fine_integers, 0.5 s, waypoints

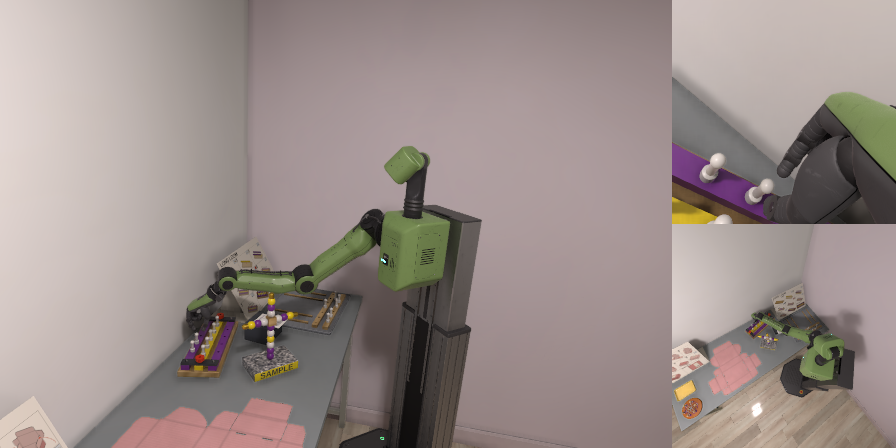R 684 -370 104, 0 0 -100, 86 -51 0, 9, tips 15 29 124, 15 65 125, 7 42 73, -10 40 66. Base. Camera 919 1030 895, -47 -84 -26, -88 47 6
68394,-37005,10400,27266,15582,17,905,1507,2941,12431,1538,6458,12532,670,4232,7278,-992,3993,6554,0,0,0

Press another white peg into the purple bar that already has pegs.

58196,-34077,11355,27871,14543,30,925,1434,2977,12437,1531,6438,12526,570,4332,7378,-995,3994,6553,15,0,4
